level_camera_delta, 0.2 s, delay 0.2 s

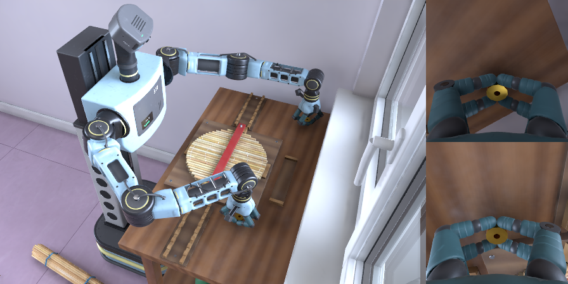R 93 1060 707, 0 100 0, -86 0 52, 0, tips 19 -8 107, 19 8 107, -19 8 107, -19 -8 106. L 401 1057 1190, 4 100 -1, 89 -3 45, 0, tips 19 7 109, 19 -8 108, -19 -8 109, -19 9 108. Base. Camera 1048, 0 70 71, 100 -1 0

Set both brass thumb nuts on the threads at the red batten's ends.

R488431512500490500500t500505498i500495496m500495496r500505496 L464430491499489501501t500494496i500508494m500508493r500492494 B500500500
